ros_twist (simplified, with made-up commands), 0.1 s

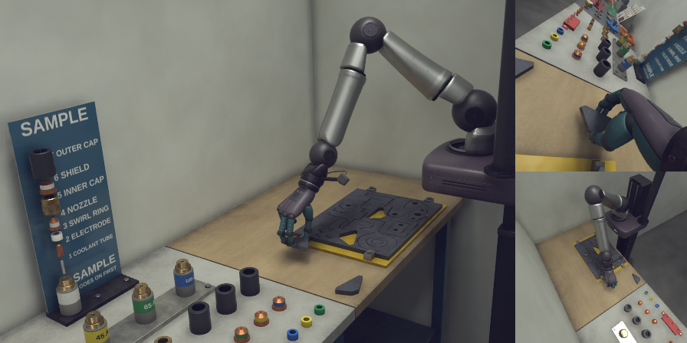R 390 382 57, 0 1 -100, 27 96 1, 38, tips 15 18 125, 24 70 125, 7 73 126, -10 41 58, -21 40 53. Base. Camera -360 1511 723, 58 -75 -33, -80 -59 -6

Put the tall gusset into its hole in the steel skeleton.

twist: {linear: {x: -0.035, y: -0.067, z: 0.001}, angular: {x: 0.00, y: 0.03, z: 0.98}}
gripper: {position: 0.023}
thumb: {thumb_x: 0.000, thumb_y: -0.011, thumb_z: 0.005}
index: {index_x: 0.000, index_y: 0.000, index_z: 0.000}
middle: {middle_x: -0.003, middle_y: 0.015, middle_z: 0.010}
ring: {ring_x: 0.001, ring_y: 0.008, ring_z: -0.010}
little: {little_x: 0.000, little_y: 0.000, little_z: 0.000}
cmd_vel: {linear: {x: 0.000, y: 0.000}, angular: {z: 0.00}}
